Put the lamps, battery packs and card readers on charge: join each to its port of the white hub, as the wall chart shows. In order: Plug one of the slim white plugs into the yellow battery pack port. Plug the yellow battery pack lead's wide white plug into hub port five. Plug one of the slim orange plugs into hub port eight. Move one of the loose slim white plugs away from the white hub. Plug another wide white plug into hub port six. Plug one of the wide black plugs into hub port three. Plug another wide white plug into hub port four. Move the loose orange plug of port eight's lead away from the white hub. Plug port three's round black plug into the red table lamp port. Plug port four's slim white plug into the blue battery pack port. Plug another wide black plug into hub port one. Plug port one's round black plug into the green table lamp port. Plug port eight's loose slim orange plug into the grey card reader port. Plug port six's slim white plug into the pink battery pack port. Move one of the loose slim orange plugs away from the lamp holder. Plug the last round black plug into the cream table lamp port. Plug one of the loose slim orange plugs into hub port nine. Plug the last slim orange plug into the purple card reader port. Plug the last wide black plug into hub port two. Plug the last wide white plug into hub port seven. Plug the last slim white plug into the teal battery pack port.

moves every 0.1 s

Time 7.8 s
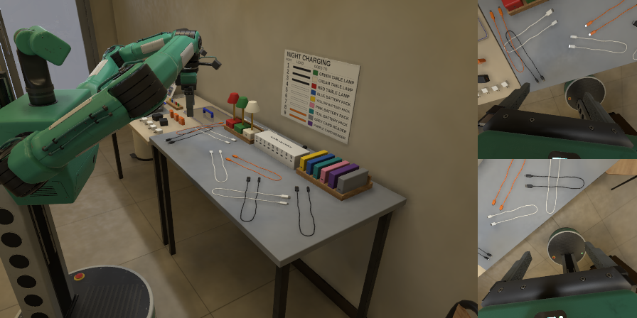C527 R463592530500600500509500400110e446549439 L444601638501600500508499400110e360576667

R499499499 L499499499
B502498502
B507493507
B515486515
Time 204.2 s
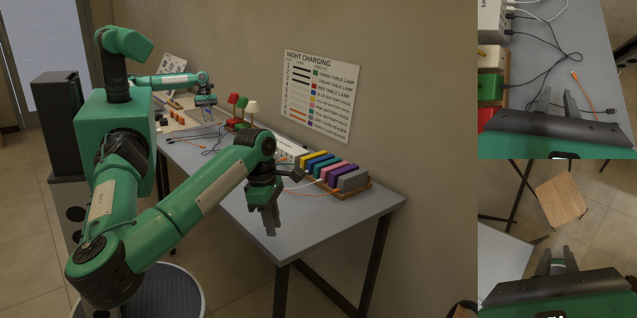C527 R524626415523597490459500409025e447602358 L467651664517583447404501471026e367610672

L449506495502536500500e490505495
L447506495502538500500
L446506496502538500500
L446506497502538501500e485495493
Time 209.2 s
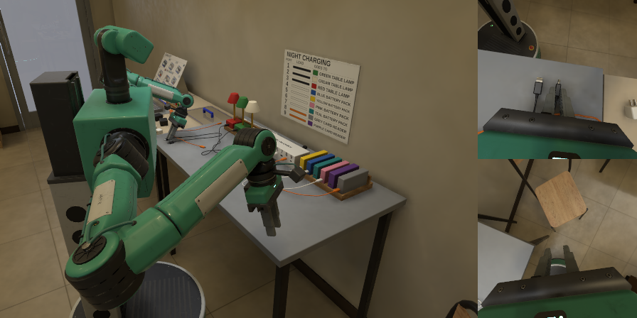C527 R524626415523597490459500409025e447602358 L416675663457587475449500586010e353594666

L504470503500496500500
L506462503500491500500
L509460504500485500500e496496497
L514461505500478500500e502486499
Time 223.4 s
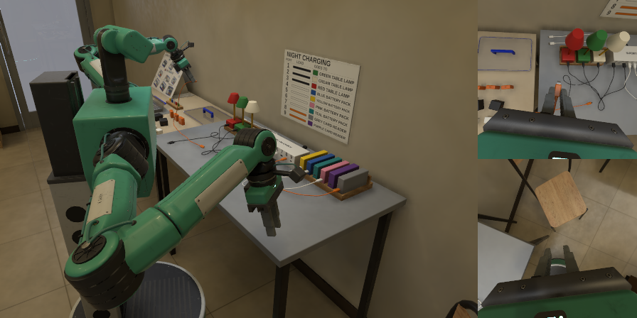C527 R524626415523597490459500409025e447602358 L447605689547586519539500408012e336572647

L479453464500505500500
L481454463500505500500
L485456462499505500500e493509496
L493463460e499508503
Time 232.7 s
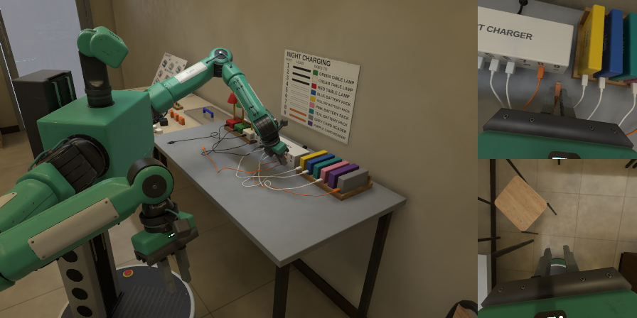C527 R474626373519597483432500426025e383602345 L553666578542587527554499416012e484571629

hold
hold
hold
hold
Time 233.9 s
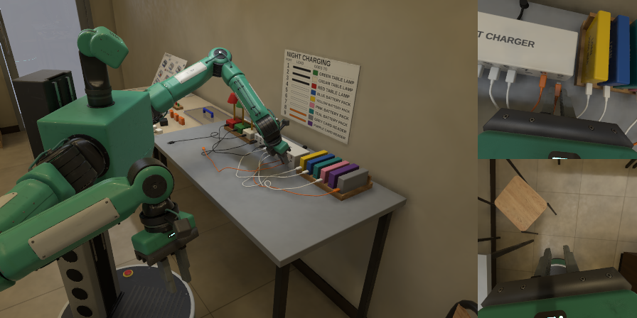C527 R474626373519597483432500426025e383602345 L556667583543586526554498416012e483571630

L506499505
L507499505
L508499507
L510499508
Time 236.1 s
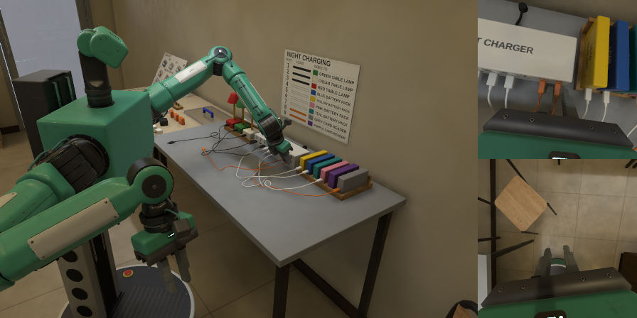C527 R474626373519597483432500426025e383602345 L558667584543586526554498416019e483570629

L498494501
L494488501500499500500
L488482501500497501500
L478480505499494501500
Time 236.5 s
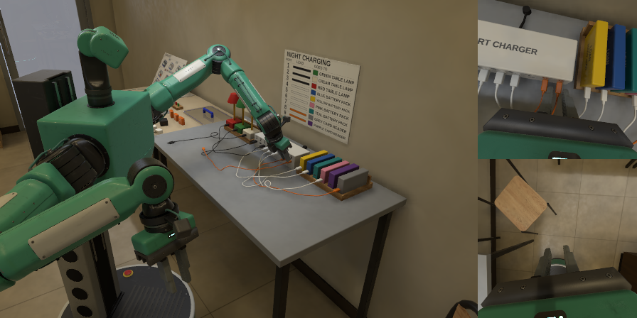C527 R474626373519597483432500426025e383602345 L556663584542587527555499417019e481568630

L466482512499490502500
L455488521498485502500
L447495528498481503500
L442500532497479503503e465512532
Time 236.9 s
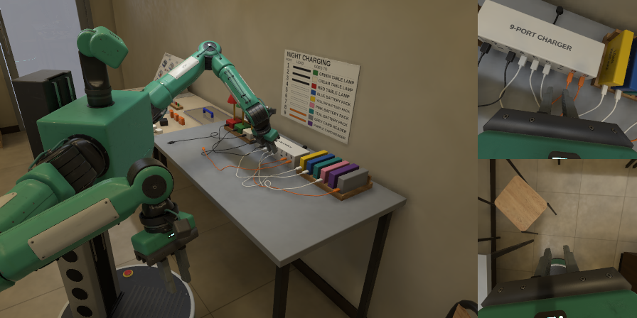C527 R474626373519597483432500426025e383602345 L539658592534589532570498429019e470566640

L440502533497478503500e459519536
L439502533496478503500
L439502534496477503500
L443502531497478503500
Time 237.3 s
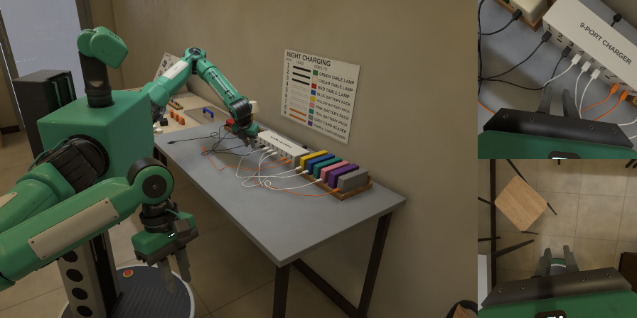C527 R474626373519597483432500426025e384602345 L515659606520592534589498454022e451577656

L450502527497481502500
L457501523498484501500
L459502521498485501500e450588515
L458502521497484501500e451586503
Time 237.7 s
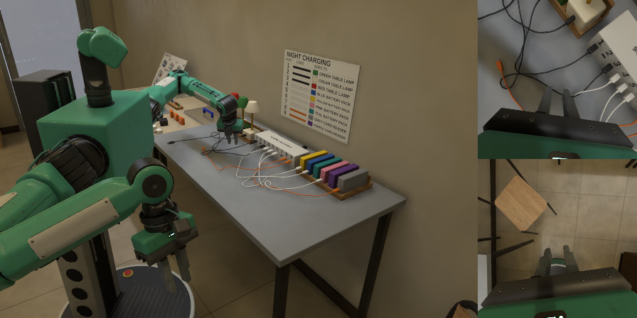C527 R474626374519597483432500426025e384602345 L497660616510594533597498476022e429607666

L455503523497483502503e450567496
L452502525497482501500e445547492
L448502527497481501500e438532490
L448504527497481501500e436518488
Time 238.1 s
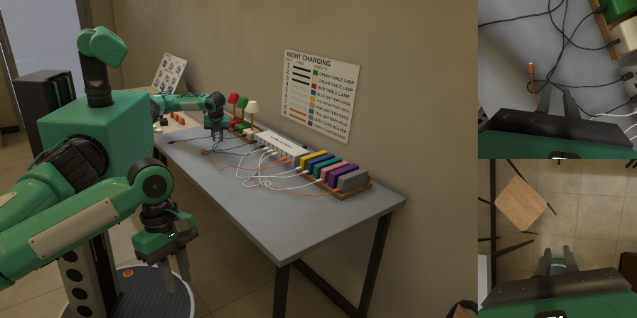C527 R474626373519597483432500426025e384602345 L478661626501596529600499500025e405630664

L452506525498482501500e440510487
L464508519499486500500e454507487
L478508512499492500500e471506490
L489506506499496500500
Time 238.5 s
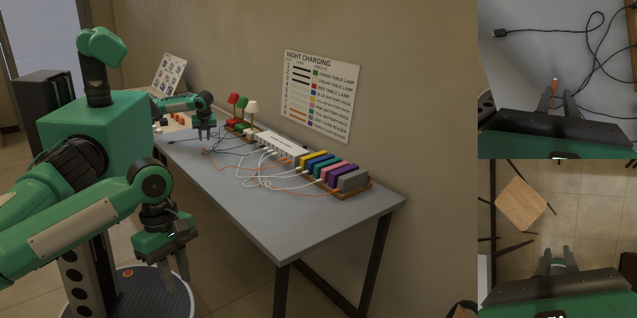C527 R474626373519597483432500426025e384602345 L463664634496597526598499520025e385635660

L495504503
hold
hold
L499501500
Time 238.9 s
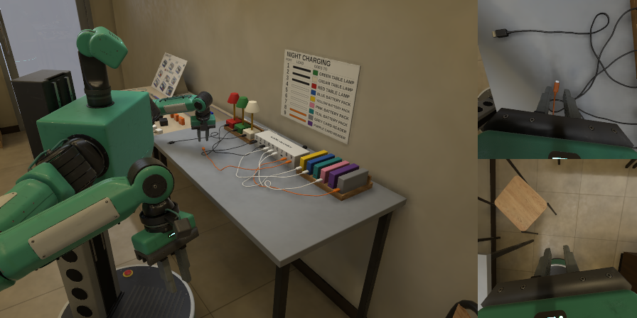C527 R474626374519597483432500426025e384602345 L462665635495597525598500521025e383635659

L499506499
L499512497501500501500
L499518497
L500522498
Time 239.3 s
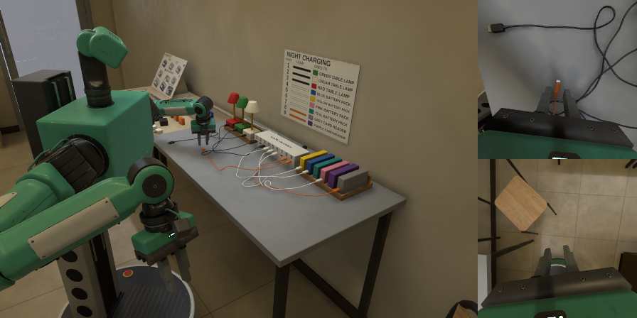C527 R474626374519597483432500426025e384602345 L462671634494596526598500521025e383635659

L499520499500501500500
L499515500
L499508500
L500503500
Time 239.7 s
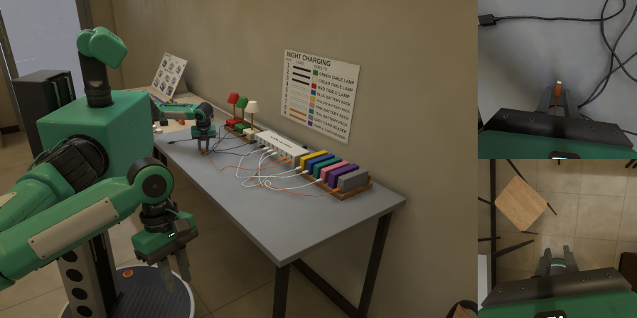C527 R474626374519597483432500426025e384602345 L462677634494596526598501520025e382635658

hold
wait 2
L499501500
L499502500
hold
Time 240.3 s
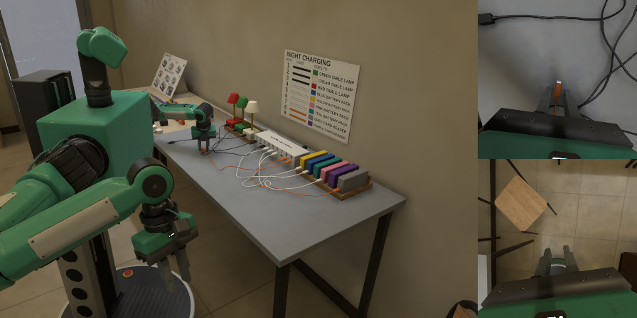C527 R474626373519597483432500426025e384602345 L462677634494596526598500520025e382635658

L499502500
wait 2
L498501502499500500495
L498500503499500500475
hold
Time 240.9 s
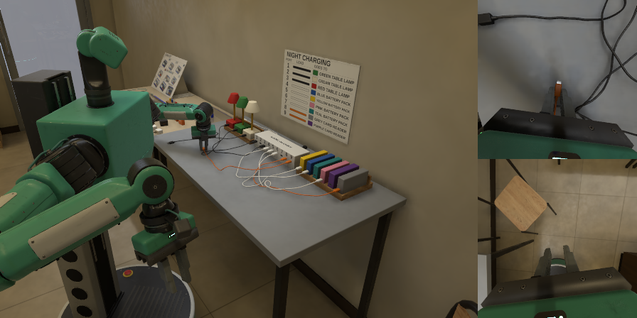C527 R474626373519597483432500426025e384602345 L462677634494596526598500520012e381636658

hold
hold
hold
L500495500e502495502
L501488499500501500500
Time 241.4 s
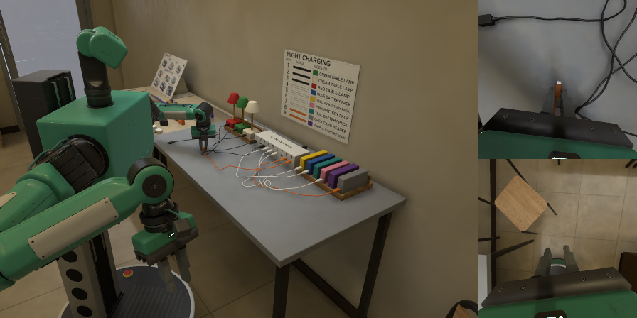C527 R474626373519597483432500426025e384602345 L462677634494596526598500520012e381635658

L503479497498502500500
L505472497496504500500
L508465497495505499500
L509463497494506499500e516497506
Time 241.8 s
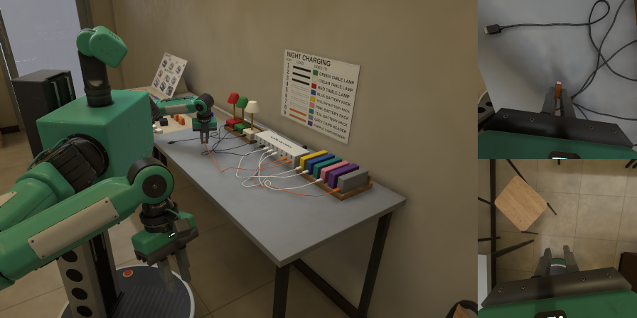C527 R474626373519597483432500426025e384602345 L465666633496598521599500515012e385635659

L509468497494506499500e515493507
L507475498496504500500e512489508
L504485499497503500500e507490505
L501492500
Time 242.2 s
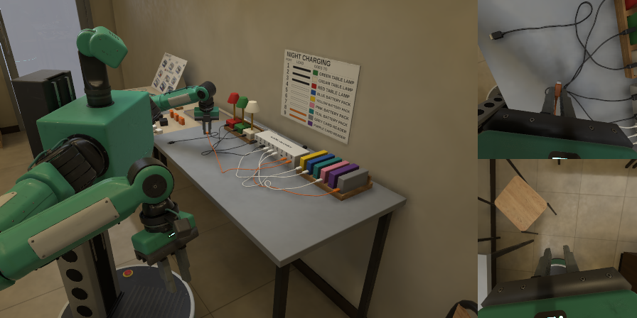C527 R474626374519597483432500426025e384602345 L468655632498599515600501509012e390632662

L500497500
hold
hold
hold
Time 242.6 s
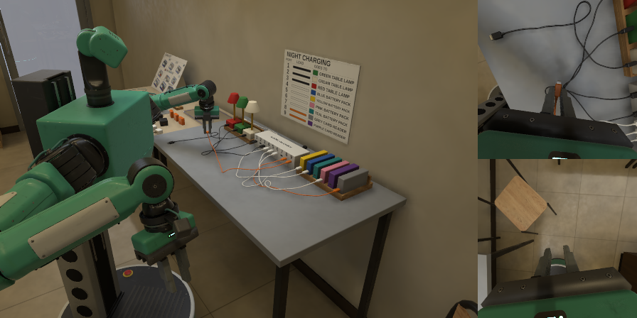C527 R474626374519597483432500426025e384602345 L468654632498599514600501508012e391631662

hold
hold
hold
L501500498
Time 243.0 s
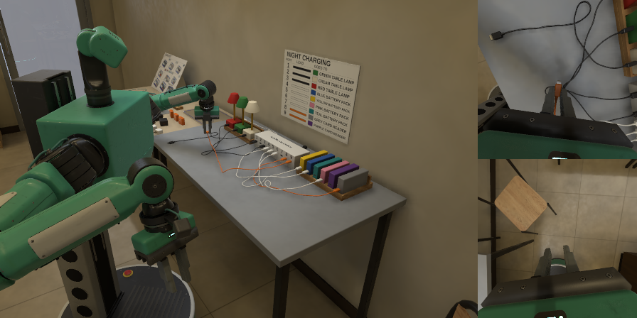C527 R474626374519597483432500426025e384602345 L468654632498599514600501508012e391631662

L503501496500501500500
L504502495500502500500e507501502
L505503494500503500500e509503501
L506503492500503500500e512505501
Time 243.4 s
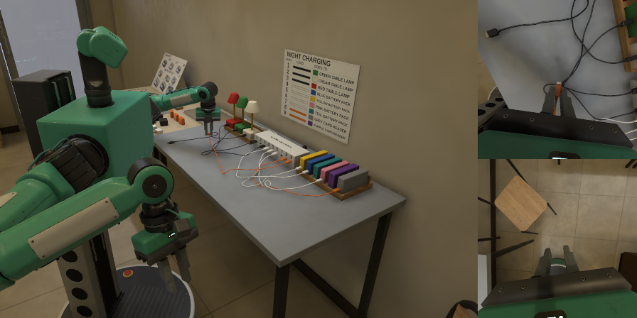C527 R474626374519597483432500426025e384602345 L470656629498599515600501505012e393632662

L507503491500503500500e513503502
L508503490500504499500e514503501
L509503489500504499500e515503501
L510503488500505500500e518502502
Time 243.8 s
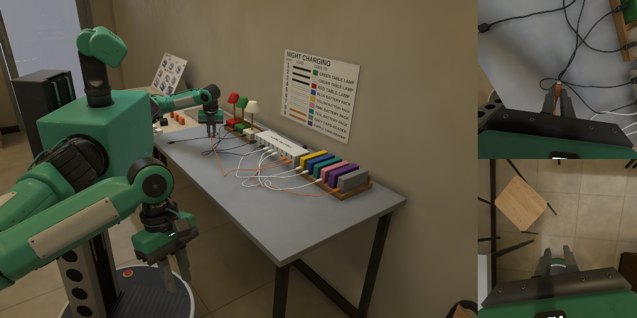C527 R474626374519597483432500426025e384602345 L474657625500599515600501500012e399633663

L510503487500505500500e519502502
L511502486499505500500e519502502
L512501485499505500500e522500502
L512501484500506500500e523498502
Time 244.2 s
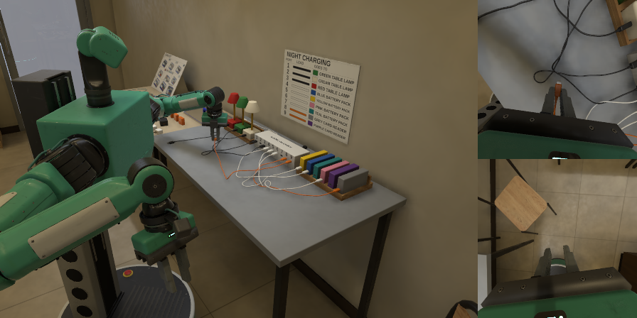C527 R474626374519597483432500426025e384602345 L479658619500599515600501492012e407633663

L512501483500507500500e524496502
L512501483500507499500e523495501
L512500484500506499500e524492501
L512499484500506500500e524491502
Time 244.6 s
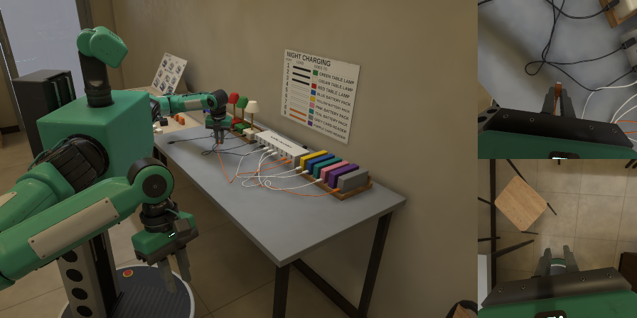C527 R474626374519597483432500426025e384602345 L484659611502599516598501483012e417631664

L511498484499506500500e523490501
L510498485499506500500e520489501
L508498487499506500500e517488501
L508497489500505500500e517489501
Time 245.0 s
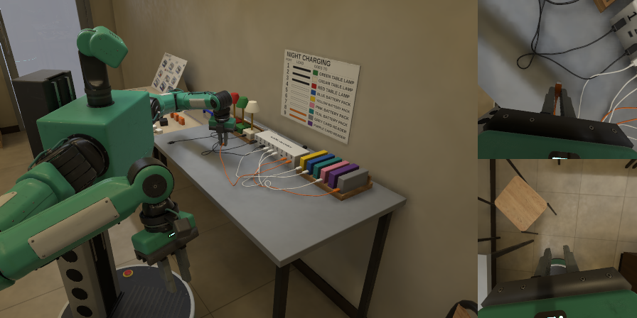C527 R474626374519597483432500426025e384602345 L488658605503599515597501474012e426626664

L507497490500505499500e514493500
L506497491500504499500e514496498
L505498491500504500500e514503497
L506498491500504500500e516509495
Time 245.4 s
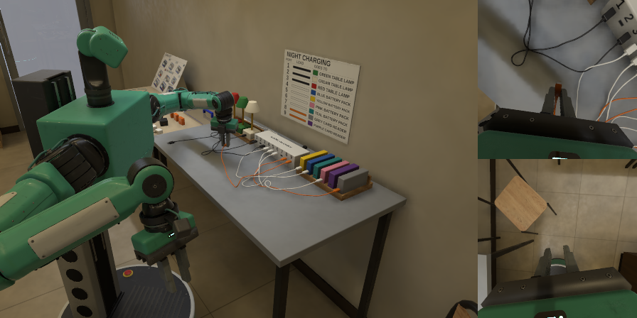C527 R474626373519597483432500426025e384602345 L491657601504599515595501468012e432624664

L507497490499505500500
L508496488500506500500
L509494487500506500500e523515490
L509494487500507500500e522506492
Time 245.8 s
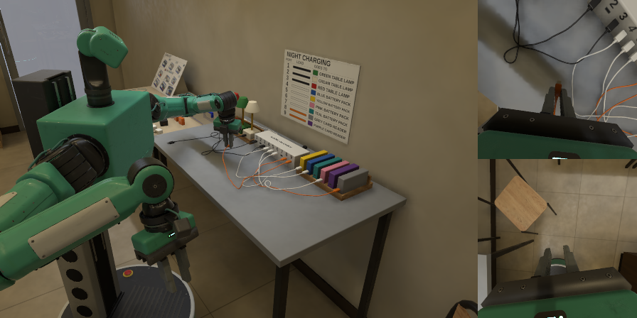C527 R474626374519597483432500426025e384602345 L495655596505599515592501460012e440630660

L509493488500507500500e520497495
L509493489500507500500e519494495
L509491490500507500500e517490497
L509490493500506500500e514488498
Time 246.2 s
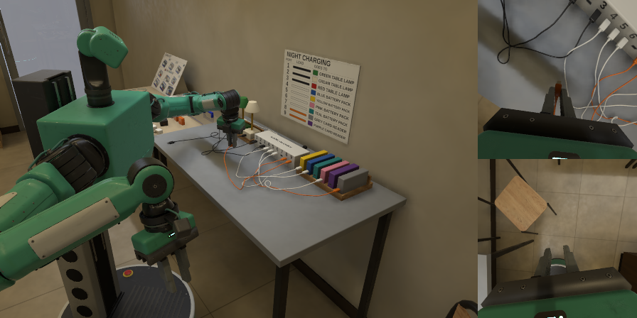C527 R474626373519597483432500426025e384602345 L499652591506599515587502451012e448628658

L507491497500504500500e508481502
L504493500500503500500e502477505
L502494503e499479504
L502494504e497480505
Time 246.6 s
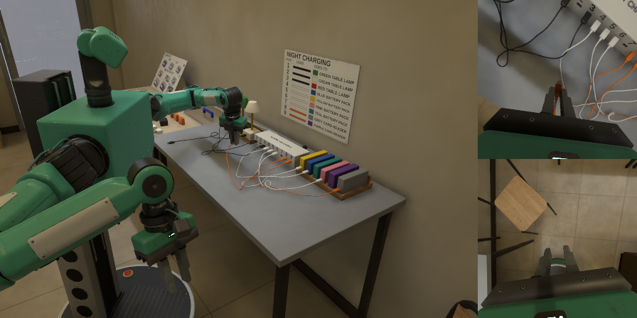C527 R474626373519597483432500426025e384602345 L501649591507599515585502448012e450620659

L502496504500501500500e498481503
L501496504e497483503
L500496505e495486504
L500497506e495488503
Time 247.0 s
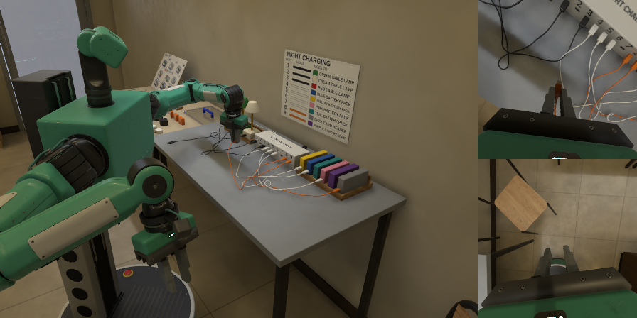C527 R474626373519597483432500426025e384602345 L502648593507599515585502447012e448612661

L500497505500499500500e496490503
L499497505e496491502
L499497505e496492502
L499498505e496493502
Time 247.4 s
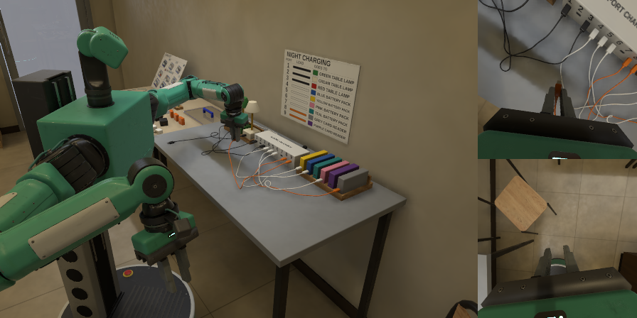C527 R474626373519597483432500426025e384602345 L502647595507599515585502448012e446608662

L499498504500499499500e497494501
L499498503e498496500
L499498503500499500500e500496500
L499499503
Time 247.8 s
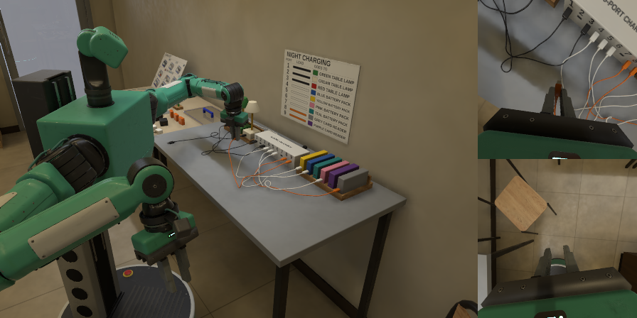C527 R474626373519597483432500426025e384602345 L502647596507599516586502449012e444606662

hold
L499499502
hold
hold
hold
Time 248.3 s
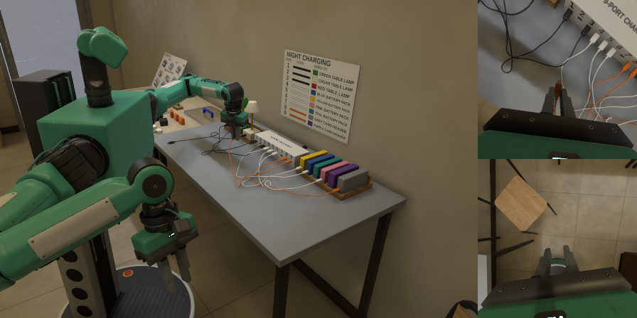C527 R474626373519597483432500426025e384602345 L502647597507599515586502449012e444606663

L501496495500501500500
L505491488501502499500
L510483477501503499500
L514477468501505499500
